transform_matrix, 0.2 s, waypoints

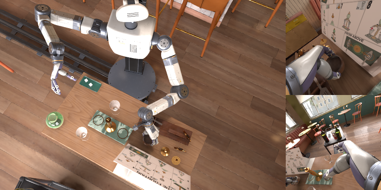R 516 -267 1081, 43 73 -53, 87 -50 0, 96, tips 15 -12 123, 21 106 124, 4 106 125, -13 107 122, -28 104 102. L 655 259 796, 22 -14 -97, -52 -85 0, 63, tips 14 -7 125, 24 -85 125, 6 -86 125, -10 -40 62, -21 -39 56. Base. Camera 987 220 2407, -36 -4 -93, -21 98 5
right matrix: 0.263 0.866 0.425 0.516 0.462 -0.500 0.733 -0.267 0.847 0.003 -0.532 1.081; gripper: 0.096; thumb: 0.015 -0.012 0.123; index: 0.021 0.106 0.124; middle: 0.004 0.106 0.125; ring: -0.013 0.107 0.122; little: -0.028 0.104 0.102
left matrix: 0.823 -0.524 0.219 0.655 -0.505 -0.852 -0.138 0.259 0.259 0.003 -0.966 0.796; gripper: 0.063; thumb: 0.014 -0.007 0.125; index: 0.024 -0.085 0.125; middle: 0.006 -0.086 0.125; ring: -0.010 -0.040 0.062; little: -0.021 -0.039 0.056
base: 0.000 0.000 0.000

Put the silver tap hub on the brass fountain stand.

right matrix: 0.263 0.866 0.425 0.516 0.462 -0.500 0.733 -0.268 0.847 0.004 -0.531 1.081
left matrix: 0.805 -0.553 0.215 0.656 -0.534 -0.833 -0.146 0.255 0.259 0.003 -0.966 0.820; gripper: 0.047; thumb: 0.018 -0.044 0.118; index: 0.022 -0.064 0.122; middle: 0.006 -0.069 0.122; ring: -0.010 -0.040 0.060; little: -0.020 -0.040 0.055
